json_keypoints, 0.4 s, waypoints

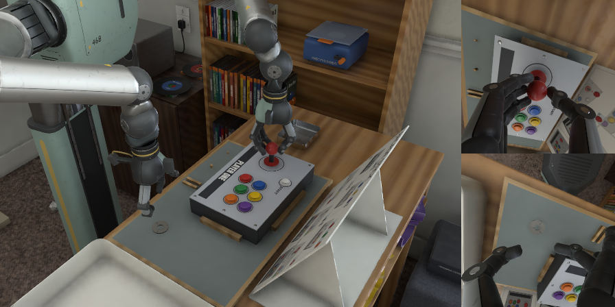R 410 -273 101, 0 3 -100, -24 97 3, 48, tips 0 -34 129, 23 102 129, 0 32 131, -23 98 133. L 600 10 126, 0 0 -100, 100 4 0, 30, tips 0 23 144, 23 -16 145, 0 -25 147, -23 -18 145. Base. Camera 911 -903 819, -35 72 -60, 91 42 -2
{"right": {"points": [410.1, -276.4, 220.5, 418.6, -305.8, 99.6, 402.2, -239.9, 101.5], "thumb": [0.0, -33.7, 129.5], "index": [23.0, 102.3, 129.2], "middle": [0.0, 32.0, 131.0], "ring": [-23.0, 97.9, 133.3]}, "left": {"points": [599.9, 10.1, 245.7, 625.4, 10.6, 125.8, 575.1, 8.5, 125.7], "thumb": [0.0, 22.7, 144.5], "index": [23.0, -16.4, 145.4], "middle": [0.0, -25.3, 146.9], "ring": [-23.0, -17.9, 145.3]}, "base": [0.0, 0.0, 0.000]}

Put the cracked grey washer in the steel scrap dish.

{"right": {"points": [410.0, -276.3, 220.2, 418.5, -305.8, 99.3, 402.0, -239.7, 101.2], "thumb": [0.0, -33.9, 129.5], "index": [23.0, 101.9, 129.4], "middle": [0.0, 31.8, 131.1], "ring": [-23.0, 102.5, 128.6]}, "left": {"points": [598.7, 9.0, 245.8, 611.0, -4.7, 125.9, 587.7, 21.9, 125.7], "thumb": [0.0, 14.2, 142.5], "index": [23.0, -15.4, 145.4], "middle": [0.0, -16.8, 144.9], "ring": [-23.0, -17.6, 145.5]}}
